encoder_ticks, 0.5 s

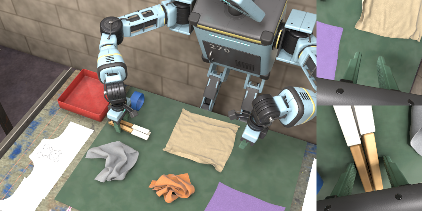R joints 119 45 -99 83 93 -82 -51, 579 -300 874, -1 1 -100, 100 -1 -1, 53. L joints 121 39 -76 85 100 -98 -42, 563 205 1025, -2 -20 -98, -100 0 2, 30. Torso joints 393. Base. Camera 1405 322 2158, -58 -31 -75, -44 90 -3
3404,2558,918,2995,3101,1115,1465,53,3421,2496,1181,3021,3184,936,1572,30,393,0,0,2048

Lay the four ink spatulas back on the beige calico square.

3404,2558,918,2995,3101,1115,1465,45,3421,2496,1181,3021,3184,936,1572,30,393,0,0,2048
